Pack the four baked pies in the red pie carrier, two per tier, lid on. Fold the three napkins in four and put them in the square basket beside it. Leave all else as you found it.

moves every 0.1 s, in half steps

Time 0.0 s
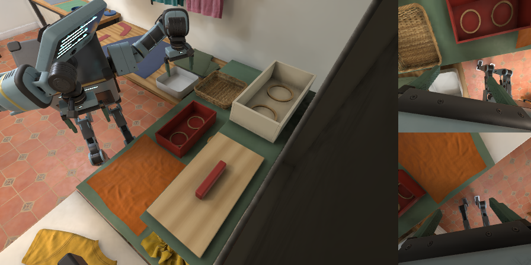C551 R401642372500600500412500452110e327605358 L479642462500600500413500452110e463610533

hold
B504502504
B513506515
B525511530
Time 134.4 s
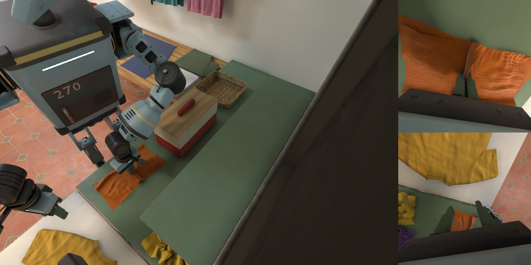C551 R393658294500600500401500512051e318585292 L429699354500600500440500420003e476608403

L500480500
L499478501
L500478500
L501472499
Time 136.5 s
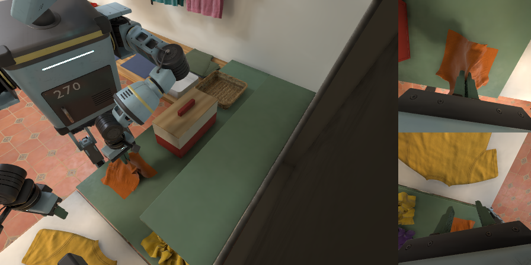C551 R393658295500600500401500512051e318585292 L429676354500600500440500420003e480593405

L500460500
L500460500
L501462501
L500468500
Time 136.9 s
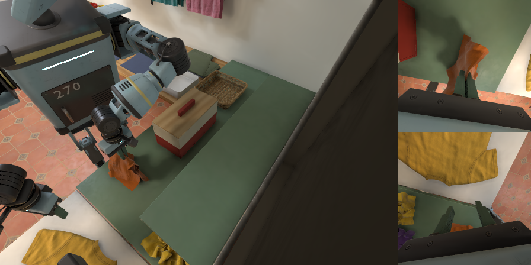C551 R393658295500600500401500512051e318585292 L429667354500600499440500420003e481588406

L500478500
L500490500
hold
hold
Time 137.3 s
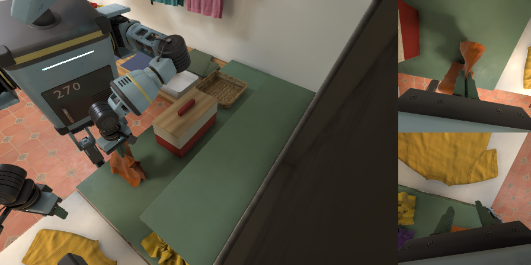C551 R393658295500600500401500512051e318585292 L429664354500600500440500420003e481586407

hold
hold
hold
hold
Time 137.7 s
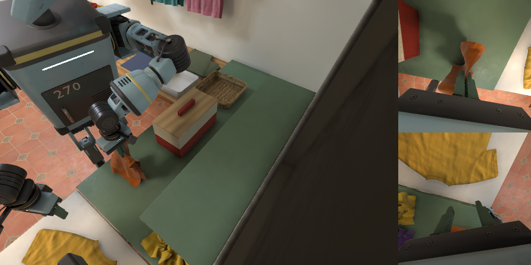C551 R393658295500600500401500512051e318585292 L429664354500600500440500420003e481586407

hold
hold
hold
hold
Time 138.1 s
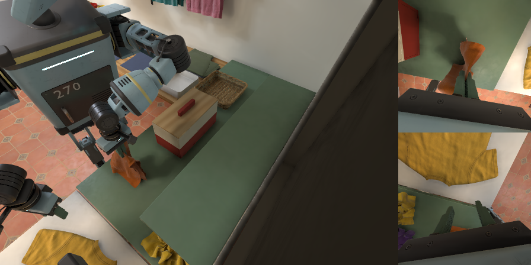C551 R393658295500600500401500512051e318585292 L429664354500600500440500420003e481586407

hold
hold
L500492500
L500482500
L500472500
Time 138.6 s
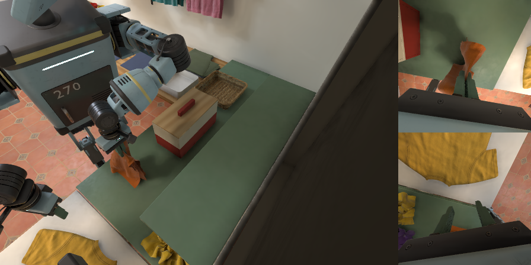C551 R393658294500600500401500512051e318585292 L429663354500600500440500420003e481585407

L500466500
L501462501
L501460501
L503454500
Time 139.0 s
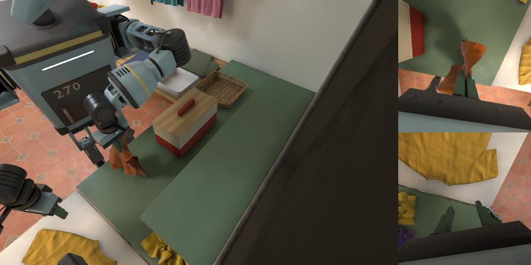C551 R393658295500600500401500512051e318585292 L429654354500600499440500420003e482581408

L506446500e501466510
L508442500e502464511
L510440499e502466514
L511438500
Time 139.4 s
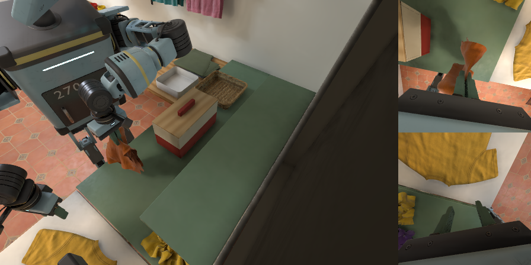C551 R393658295500600500401500512051e318585292 L431642354500600500440500420003e482574411

L510434499
L510440502
L508440500
L510438499
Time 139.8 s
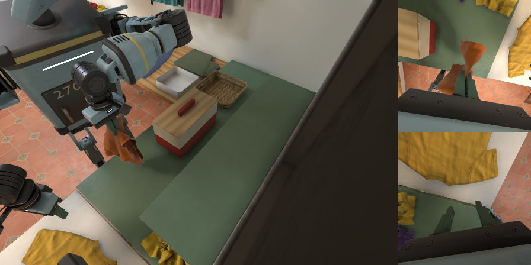C551 R393658295500600500401500512051e318585292 L433628354500600500440500420003e482567414

L511440500
L508452500
L506466500
L503482500
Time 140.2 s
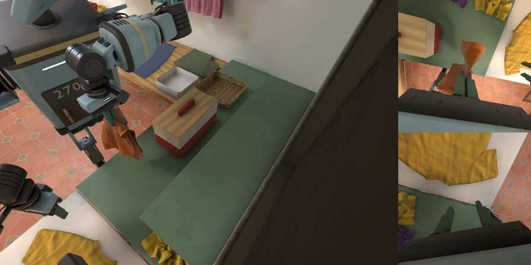C551 R393658295500600500401500512051e318585292 L435617354500600500441500420003e482563416

L500494500
hold
hold
hold
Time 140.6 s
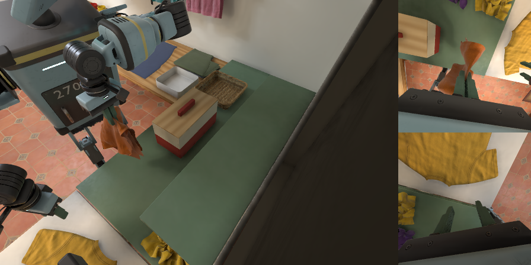C551 R393658295500600500401500512051e318585292 L435616354500600500441500420003e482563416

hold
hold
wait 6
L504490504500498500500
L509480510500494500500
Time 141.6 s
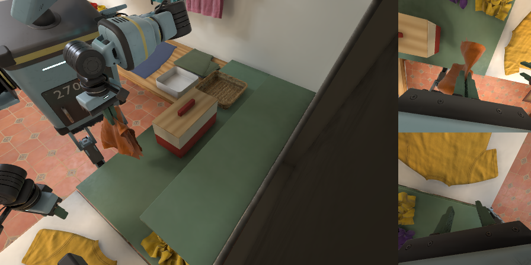C551 R393658294500600500401500512051e318585292 L435616355500600500441500419003e482562416

L515468516500490500500e506478524
L517460522500486500500e507476529
L524460529500482500500e511478536
L530466535500482500500e515480543
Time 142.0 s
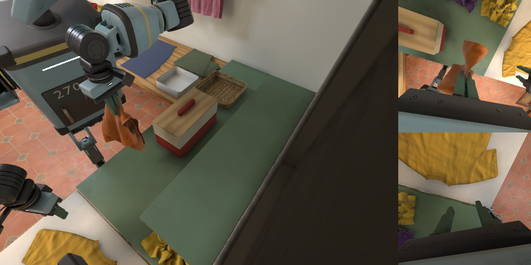C551 R393658295500600500401500512051e318585292 L439608359500600499450500414003e484558423

L539478546501480501500
L546490556501480501500
L550494560500480500500
L551496562500478500500
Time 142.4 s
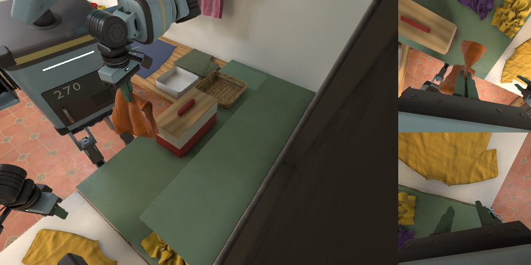C551 R393658294500600500401500512051e318585292 L449605371499600499463499407003e490557436

L550498560501478499500
L548498559501480499500e519504572
L551498559500480500500e515506573
L551500559500480500500e515512576
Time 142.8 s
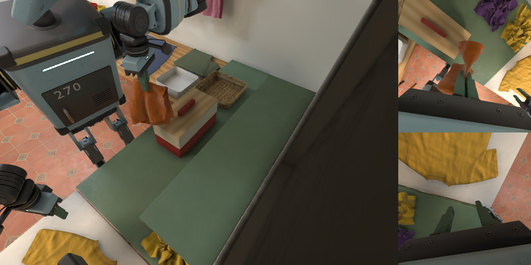C551 R393658294500600500401500512051e318585292 L458604382500600499477499403003e495559452

L550498560500480500500e511514574
L550500560503480500500e510516573
L550498560503478500500
L548500559500478500500
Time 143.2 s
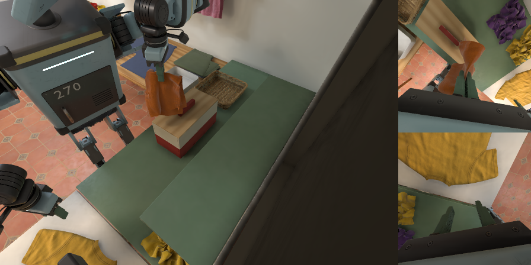C551 R393658295500600500401500512051e318585292 L471604397499600500494500400003e497563468

L550498560500480500500
L550500560501480499500
L551500559501480499500
L553500558500480500500e487524560
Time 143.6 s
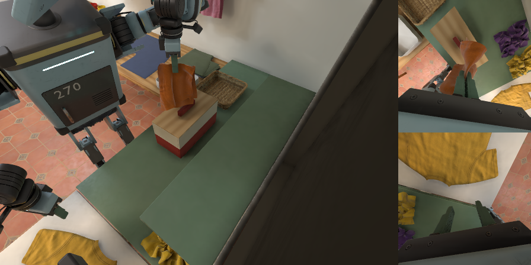C551 R393658295500600500401500512051e318585292 L482604410500600500510500400003e497569483

L553500558500480500500e487524560
L553500558500480500500e486524553
L554504556503480500500e488526546
L554504556501480499500e485524543
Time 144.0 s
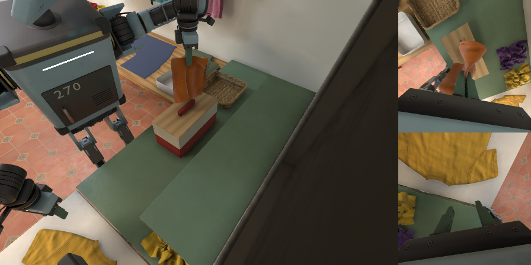C551 R393658295500600500401500512051e318585292 L494604422499600500525500403003e494574496

L553504555500480500500
L553502555500480500500
L556504555500480500500
L556504555501480499500
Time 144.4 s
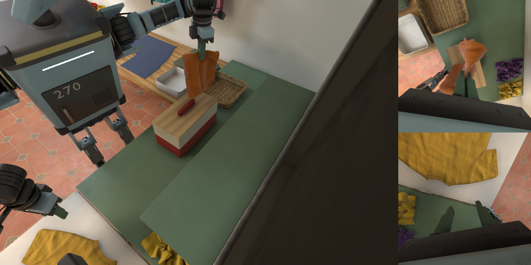C551 R393658295500600500401500512051e318585292 L506605435499600499540500408003e491580504

L554502556501480499500
L554502556500480500500
L554504556500480500500
L553504555501480499500
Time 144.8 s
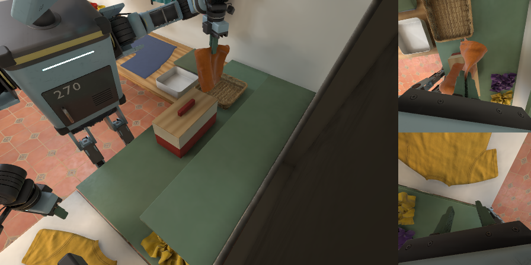C551 R393658295500600500401500512051e318585292 L518606447499600499553500415003e488584510

L554504553501480499500
Re501500499 L556504555500480500500e489500515
L554506556500480500500e490498512
L557506559500478497500e494502508
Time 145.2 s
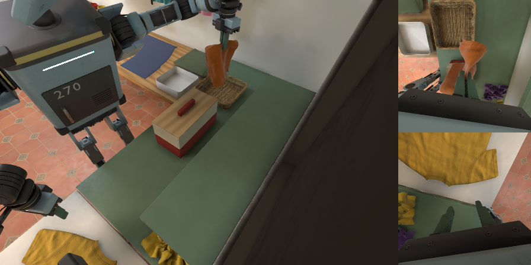C551 R393658294500600500401500513051e318585292 L530607458499600499565500424003e487585513

L554514556501478499500e495506507
L550524549500480500500
L543526542500486500500
L535528533501492499500
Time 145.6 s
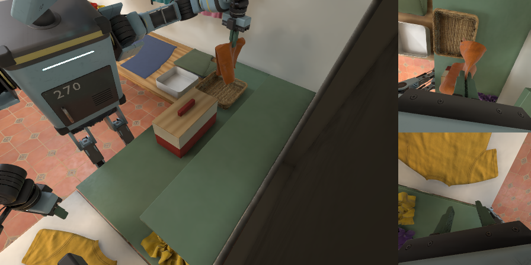C551 R393658295500600500401500512051e318585292 L541611470499600499575500434003e486587514

L530530530501496499500
L528534528501496499500
L526538525500496500500
L526540522499494499500
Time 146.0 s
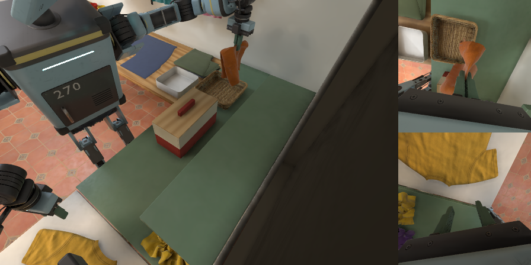C551 R393658295500600500401500512051e318585292 L548618476499600500578501437003e486588514

L524542524500494500500
L522544521500496500500
L518544516500496500500
L514544512
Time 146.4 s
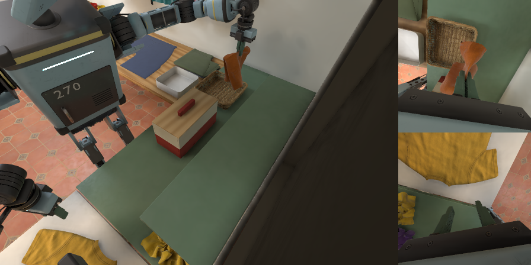C551 R393658295500600500401500512051e318585292 L552628480499600500580501440003e486590514

L510544508
L504544504
L501544501
L500542500
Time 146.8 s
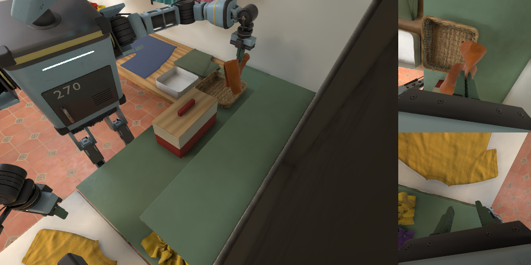C551 R393658295500600500401500512051e318585292 L554638481499600500580501440003e485591515

L500544500
L500542500
L500534500
L500524500
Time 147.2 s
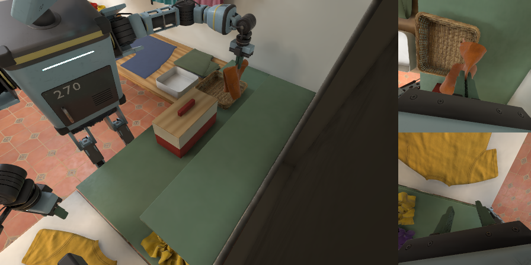C551 R393658295500600500401500512051e318585292 L554647481499600500580501440003e485593516

L499512499
hold
L500500500
hold
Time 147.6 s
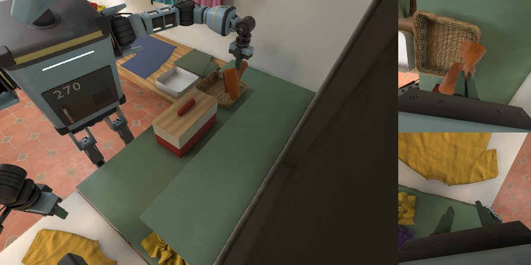C551 R393658295500600500401500512051e318585292 L554648481499600500580500440003e485593516

hold
hold
hold
hold
hold
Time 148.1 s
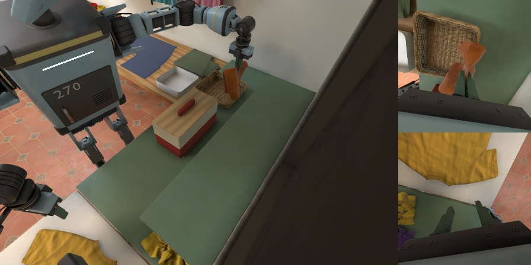C551 R393658295500600500401500512051e318585292 L554648481499600500580501440003e485593516

L497506503
L491512505
L487520509
L485526511
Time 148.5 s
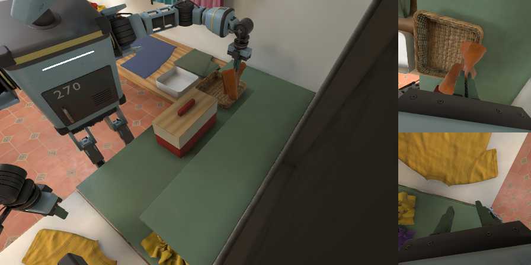C551 R393658295500600500401500512051e318585292 L552652483499600500580501440003e483594517

L484528512499500499500
L485530511
L488530508499498499500
L490532507497498497500
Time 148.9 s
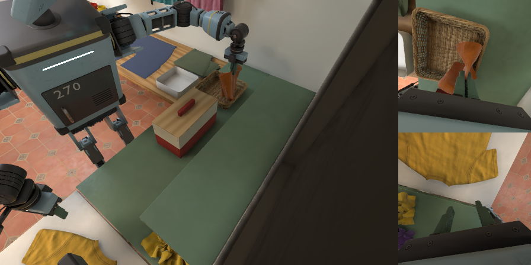C551 R393658295500600500401500512051e318585292 L549658485500600499580499441003e480596520

L490532507497500497500
L490530509499500496500
L485528511499500496500
L482526513497500497500
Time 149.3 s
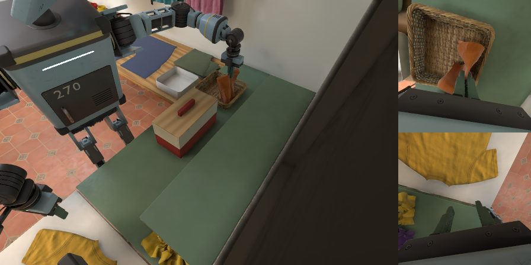C551 R393658294500600500401500512051e318585292 L546665487503600497580496441003e477598524

L482526513497500497500
L482524513497500497500
L480522513497500497500e472520517
L481522515496500496500e472520520
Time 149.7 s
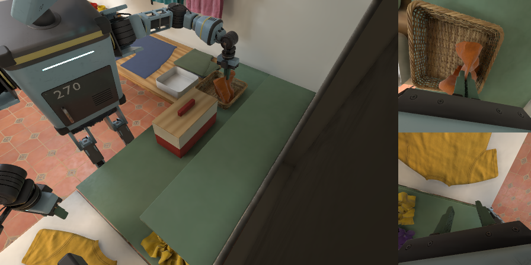C551 R393658294500600500401500512051e318585292 L542670490506600495580493441003e472601528

L480524513
L479524516497500497500
L482524513499500496500
L484522512499500496500
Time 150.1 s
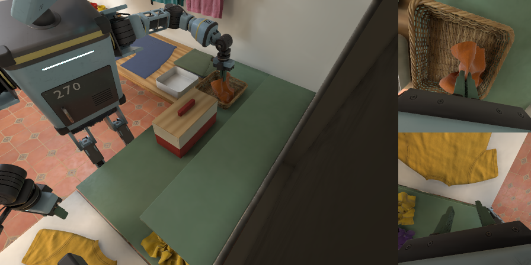C551 R393658295500600500401500513051e318585292 L538676493508599493580489441003e467603531

L483522511
L482522513499500499500
L484522512497500497500
L484522512497500497500
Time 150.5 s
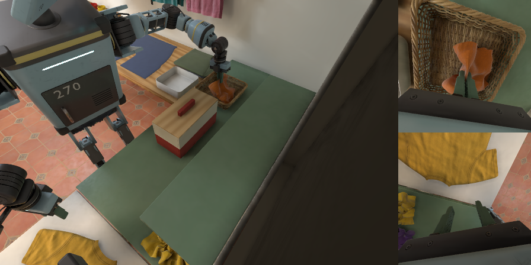C551 R393658295500600500401500512051e318585292 L534681496510599492580487441003e463604534

L484522512497500497500
L484522512
L484522512497500497500e477512510
L484520512e478514509
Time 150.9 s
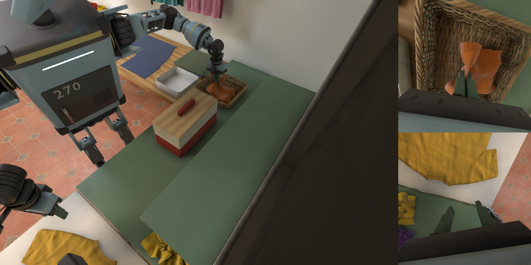C551 R393658294500600500401500512051e318585292 L530685498512599490579484441003e459606536

L484520512497500497500
L484522512
L485520511499500499500
L488516508
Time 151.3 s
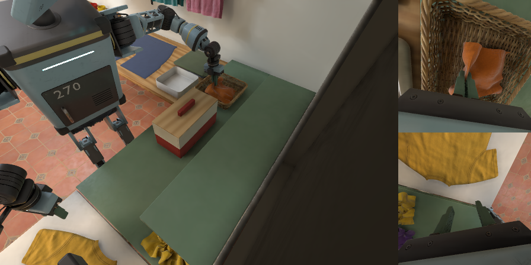C551 R393658295500600500401500512051e318585292 L527690501514598489579482441003e455607538

L487514509499500499500
L487516509
L487516509500500497500
L488514508
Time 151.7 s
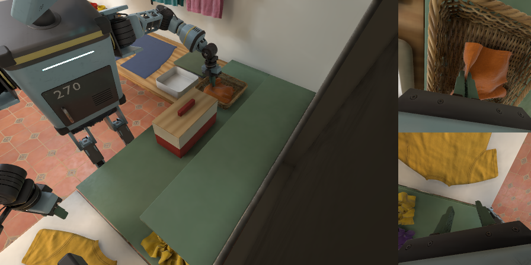C551 R393658295500600500401500512051e318585292 L524693503515598489579481441003e452608539

L488514508499500499500e483510505
L490514509
L491512508499498499500
L493508507
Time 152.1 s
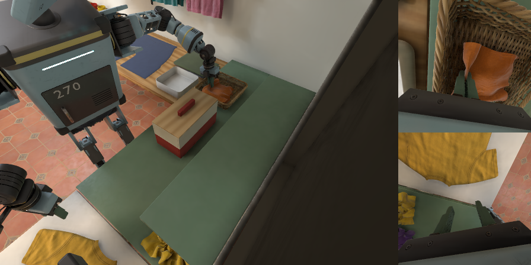C551 R393658295500600500401500512051e318585292 L522696504516598488579480442003e449609539

L496506504
hold
hold
hold
L500500500500500500515
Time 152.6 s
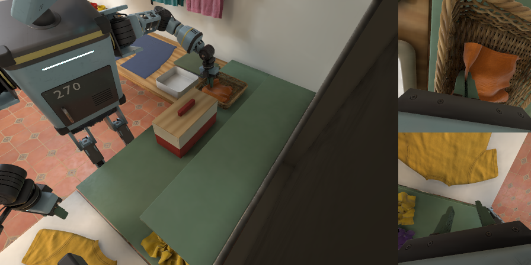C551 R393658295500600500401500512051e318585292 L522696505516598488579480442003e449609540

hold
hold
hold
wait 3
L500496500
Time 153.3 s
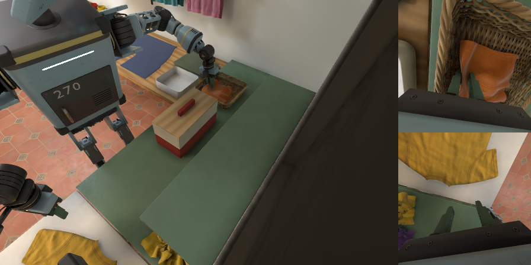C551 R393658295500600500401500512051e318585292 L522696505516598488579480442018e449609540

L499490501
L496482501
L496476501
L496476504
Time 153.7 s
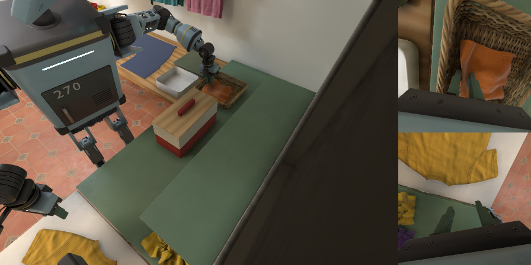C551 R393658295500600500401500512051e318585292 L521693505516598488579480442018e447608540

L497474503
L500460500503502503500e494496503
L503446497505502509500e506488500
L506440495507500510500e514484498
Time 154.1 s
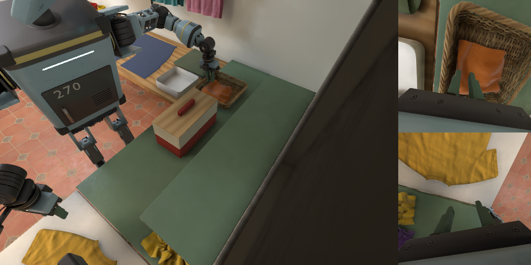C551 R393658295500600500401500512051e318585292 L521684505513599489579483441018e446606541

L509440492507500510505e519482497
L513436491505500509500e526486493
L520428487507500507511e532484490
L526424481507500507500e539484486
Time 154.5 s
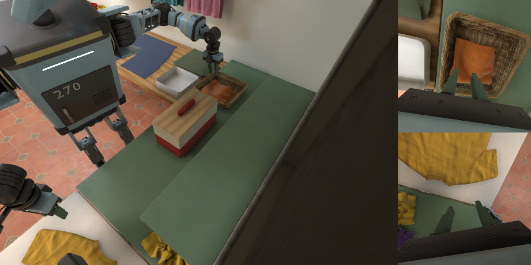C551 R393658295500600500401500512051e318585292 L524669503507600494580491440030e451603540

L534422475505500509507e548484481
L535422473505500509500e552482477
L534424475504500507503e552482474
L526438481504500504500e544488476
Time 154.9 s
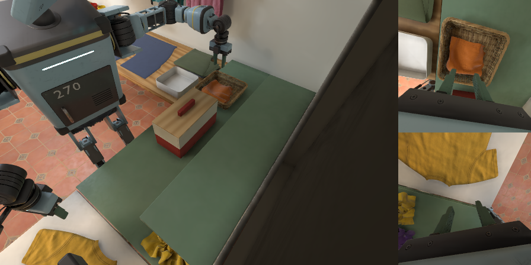C551 R393658294500600500401500512051e318585292 L531652498501600498580498440040e462599535

L518456487504500504500e532492482
L509476492
hold
hold
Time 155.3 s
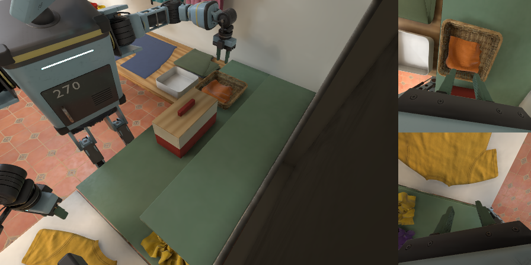C551 R393658294500600500401500513051e318585292 L534646495499600500580501440040e466598532

hold
R504500499499496499500 L491500481501506499500
R510502499497492500500 L479498459501514499500
R516502499496488498500 L469494436500520497500
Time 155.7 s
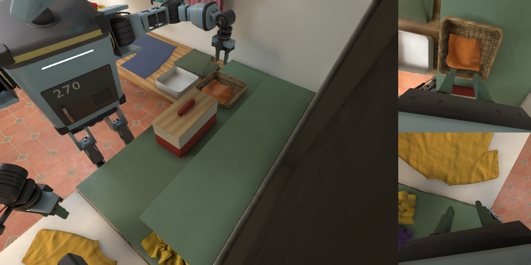C551 R394658294500600499400500510051e319585292 L531646491500600501577500436040e466598532

R520502501494484497497 L461494419502526496500
R523504501494482497500 L456494410503530497500e517502489
R523504501494482497500 L453494410503530497500
R521504500494484497500 L456492410502528496500
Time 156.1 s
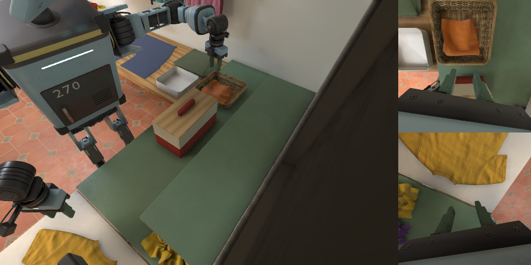C551 R399659295503600495400503497048e323584292 L522644473503600502562500422040e470597530

R521504500494484497500 L454494412501528499500
R521504500494484497500 L454494412501528499500
R523502498493482498500 L456496410503528497500
R523502501494482500500 L456496407502528496500
